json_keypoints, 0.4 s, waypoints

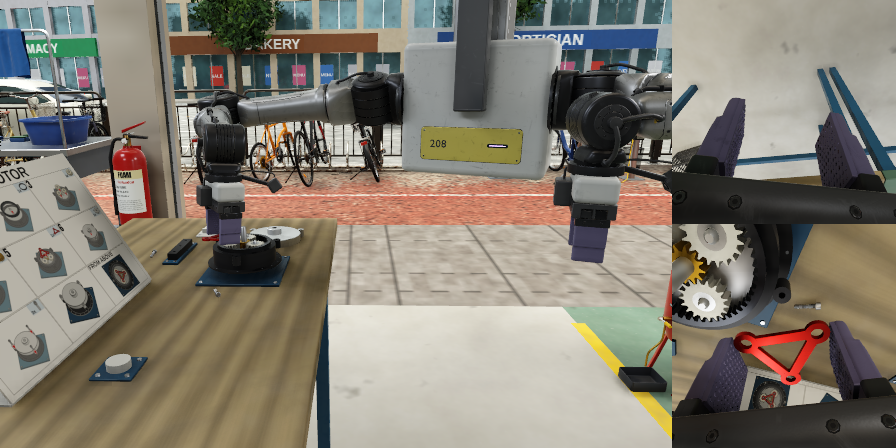R 417 -397 113, 7 -5 -100, 55 84 0, 69. L 407 235 169, 0 0 -100, 100 9 0, 60. Base. Camera 1173 220 399, -86 -42 -27, -44 90 -1
{"right": {"points": [408.3, -391.3, 232.3, 392.3, -434.0, 112.8, 441.0, -359.8, 112.7]}, "left": {"points": [406.8, 234.6, 289.3, 446.3, 238.2, 169.2, 367.0, 231.1, 169.3]}, "base": [0.0, 0.0, 0.000]}

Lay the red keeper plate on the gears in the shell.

{"right": {"points": [335.5, -410.9, 243.7, 312.9, -443.4, 123.8, 359.3, -379.7, 123.7]}, "left": {"points": [406.6, 234.4, 289.2, 446.1, 238.1, 169.2, 366.9, 231.0, 169.2]}}
